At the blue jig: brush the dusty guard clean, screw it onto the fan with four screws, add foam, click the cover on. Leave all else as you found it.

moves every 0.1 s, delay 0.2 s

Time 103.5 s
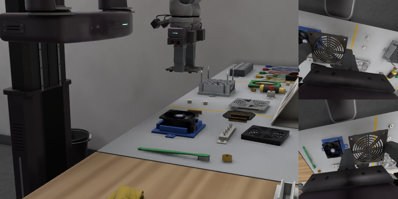C514 R523549545499600499539502592000e488433534 L533551571500600501539499592000e515426580

R508513500501501498500 L505514494
R515526496501502498500 L513527491499502501500
R520533495 L518533489
R519534495501502499500 L518534489500502500500
R515532497 L513532491
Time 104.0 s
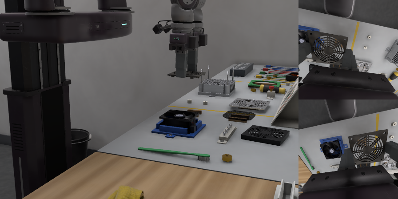C514 R526557543499600499540502591000e494441534 L537559570500600500540500592000e522435577

R509529499501501498500 L507529493499502499500
R505526501 L502527495
R503523502 L500524496
R502514502 L499514497499500500500
R502504503 L498505497
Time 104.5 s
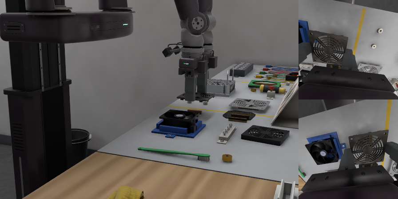C514 R531574541499600499542502591000e501456534 L543575567500600501542499591000e529450573

hold
hold
hold
hold
hold
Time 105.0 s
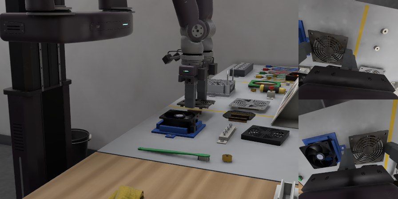C514 R531576541499600499542502591000e501457534 L543578567500600501542499591000e530451573

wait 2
R502504503501498498500 L496505498499499500500
R501511504501497498500 L495511499499497499500
R501514504 L495513499
R502513504502498498500 L497513499500498500500
R502509503 L498509498
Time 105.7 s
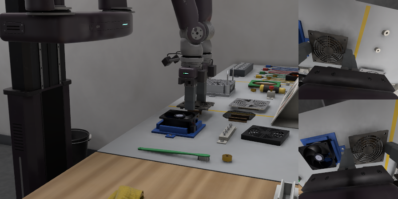C514 R531580541499600498540502592000e502460534 L542581568500600500540500592000e531455572

R502504503 L498505498
R502502503 L498502497
R501501502 L498502498
R500499499 L500501502
R498495495 L501497506
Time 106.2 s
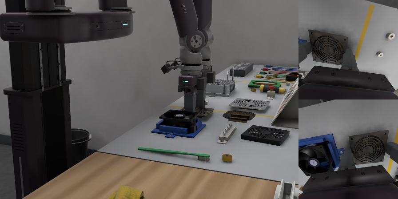C514 R531584541500600499539501592000e503464534 L541585568500600500539500592000e532458572

R497482494 L501484506500501499500
R497468494500500500530 L500471504500504499540
R497463487 L500473503500516499540
R496467477 L500483503499529498540
R495481462 L501491502498535498531
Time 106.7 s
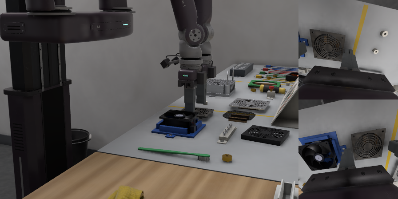C514 R531575538501600500539500592022e500453531 L543578570501600499544500590031e530450575

R495493450500501500500 L502495501498536498500
R494499445 L502496501498535499500
R493500445500501501500 L501496502498535498500
R493500445499501501500 L499496503497536498500
R493499445499502500500 L500496503497535499500
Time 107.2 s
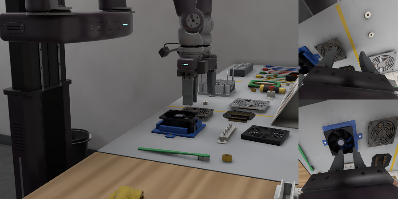C514 R528568515501600501540499592030e498448513 L544574571503600494589500546071e535446578

R494499445 L500497502496535500500
R495500445 L499498500495535500500
R495500445499501500500 L498499497492533501500
R494500445 L496501495489529502500
R494502446499501500500 L493504491486518504500
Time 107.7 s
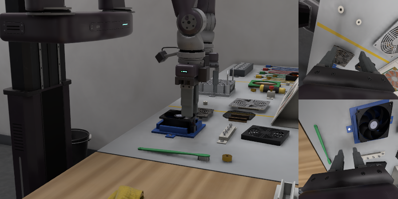C514 R526568486501600501541499591030e495449494 L544573572497599485598500481071e539446583

R494506451499501500500 L492505487484508506500
R496517468 L493506485483502507500
R498525486 L493506485483500507500
R499518497 L493506486483499508500
R499506500 L493505486482499508500
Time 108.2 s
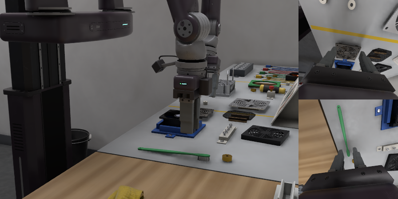C514 R523574463501600501543499590030e493457480 L541575565483590461591500459071e545454590

R499500501 L493505486482500507500
L493504486484500506500
L496502491490499504500
hold
L499500500499500500500
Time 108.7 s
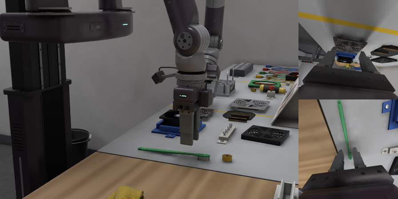C514 R523577463501600500543500590030e494458480 L538578558472572437591500459071e548467596

hold
hold
L500499500
hold
hold
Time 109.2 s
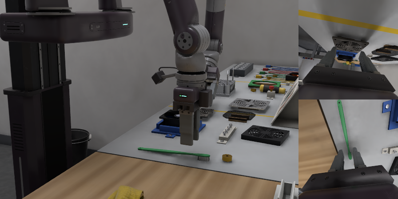C514 R523577463501600500543500590030e494458480 L537578558472571435592500460071e548468596

hold
R505504497 L499504501
R511509495 L499509501
R513512495 L499509500
R510512496500500500500 L499506500
R505511497 L499504500
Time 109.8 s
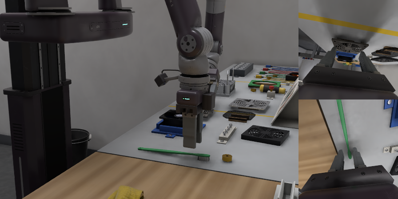C514 R527580462500600500543500590030e496463480 L537581558472571435592500460071e549470596

R501509499500500500470 L499504501
L499505501
R500501501 L499507500
hold
R500497501
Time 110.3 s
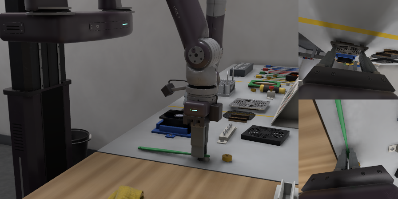C514 R529584460500600500543500590011e497468479 L538582558471570435591500460071e549472596

R500480501
R500461504
R499459518501497500500
R498471533502493501500
R498485544502491501500
